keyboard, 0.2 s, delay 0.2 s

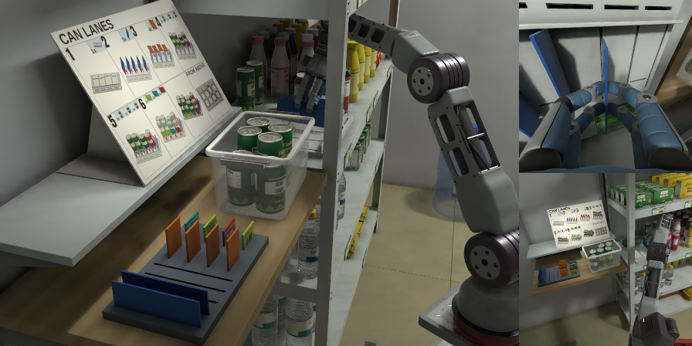R 126 515 1500, -36 91 -20, -30 -32 -90, 0, tips 18 -7 146, 18 7 146, -18 7 146, -18 -7 147. Base. Camera 600, 0 44 90, 100 1 0

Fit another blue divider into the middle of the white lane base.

> a1 f4
